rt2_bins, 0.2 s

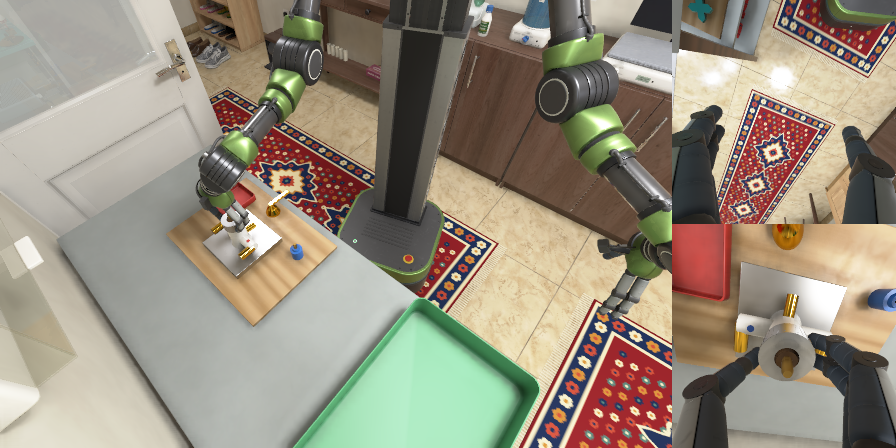R 613 -310 126, 0 1 -100, 2 100 1, 44, tips 0 -29 144, 12 33 146, -12 31 146. L 442 594 140, 0 0 -100, -100 0 0, 126, tips 0 75 145, 12 -74 147, -12 -74 147. Base. Camera 973 209 828, -53 -28 -80, -41 91 -5

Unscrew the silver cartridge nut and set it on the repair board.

0 129 128 128 127 128 206 196 128 128 128 128 128 128 128 128 128 128 128 128 128 128 128 0 128 128 128 128 128 128 128 128 128 128 128 128
